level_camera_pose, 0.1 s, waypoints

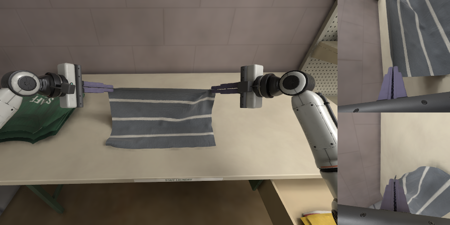R 179 336 538, -55 49 68, 2 82 -57, 2. L -227 329 534, 51 49 71, 1 82 -57, 2. Base. Head 0 40. Camera 1336, 0 64 77, 100 0 0
R545584384445549568502582443002 L443582384551549571501582443002 B500500500 E500500

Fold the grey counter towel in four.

R545586388445548569501582443000 L443585387551548572501583444000 B500500499 E500499
